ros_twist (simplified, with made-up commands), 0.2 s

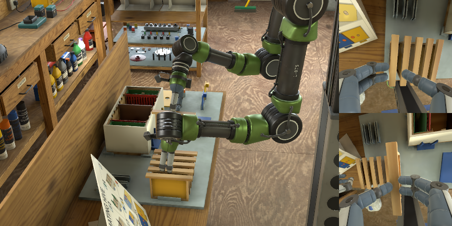R 462 40 237, 14 16 -98, 1 -99 -16, 10, tips 0 -14 129, 12 14 130, -12 14 130. L 451 244 159, 13 -15 -98, -3 -99 15, 24, tips 0 20 129, 12 -20 131, -12 -21 131. Base. Camera 197 1521 1089, 16 -85 -49, -99 -16 -4

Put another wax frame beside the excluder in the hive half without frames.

right_twist: {linear: {x: 0.113, y: -0.188, z: 0.050}, angular: {x: 0.01, y: -0.06, z: 0.00}}
right_gripper: {position: 0.000}
right_thumb: {thumb_x: 0.000, thumb_y: 0.010, thumb_z: -0.004}
right_index: {index_x: 0.000, index_y: -0.005, index_z: 0.000}
right_middle: {middle_x: 0.000, middle_y: -0.005, middle_z: -0.004}
left_twist: {linear: {x: 0.000, y: 0.000, z: 0.000}, angular: {x: 0.00, y: 0.00, z: 0.00}}
left_gripper: {position: 0.021}
left_thumb: {thumb_x: 0.000, thumb_y: -0.007, thumb_z: 0.000}
left_index: {index_x: 0.000, index_y: 0.012, index_z: 0.000}
left_middle: {middle_x: 0.000, middle_y: 0.017, middle_z: 0.000}
cmd_vel: {linear: {x: 0.000, y: 0.000}, angular: {z: 0.00}}
